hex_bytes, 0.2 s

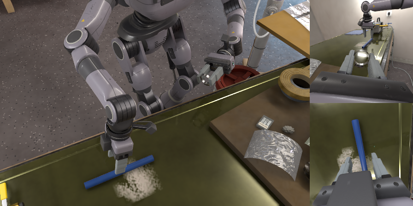R -115 712 389, -15 98 -15, -42 8 91, 54. L 174 656 675, -60 6 -80, -75 29 59, 37. Camera 783, 0 76 65, 100 0 0

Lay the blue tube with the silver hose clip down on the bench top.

8087F38478008008006DB800800800800800800B68
